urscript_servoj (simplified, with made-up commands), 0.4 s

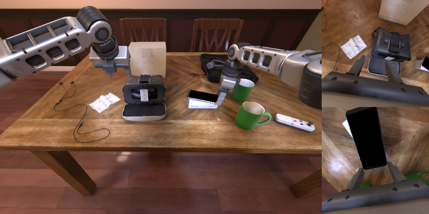R joints 91 22 -111 33 112 -77 -61, 621 -278 64, 2 6 -100, 93 -36 0, 69. L joints 87 32 -75 86 63 -85 53, 598 149 198, 50 1 -87, 1 -100 0, 58. Torso joints 328. Head -1 42. Camera 124 -1 448, 75 -1 -66, -1 -100 0
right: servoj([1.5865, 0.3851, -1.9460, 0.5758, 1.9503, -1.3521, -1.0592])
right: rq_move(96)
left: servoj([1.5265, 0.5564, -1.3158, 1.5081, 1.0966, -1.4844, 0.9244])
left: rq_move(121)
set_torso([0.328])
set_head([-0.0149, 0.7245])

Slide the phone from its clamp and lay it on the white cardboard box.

right: servoj([1.5812, 0.3761, -1.9490, 0.5647, 1.9442, -1.3531, -1.0598])
right: rq_move(119)
left: servoj([1.5264, 0.5558, -1.3159, 1.5067, 1.0966, -1.4841, 0.9237])
set_head([-0.0121, 0.7235])
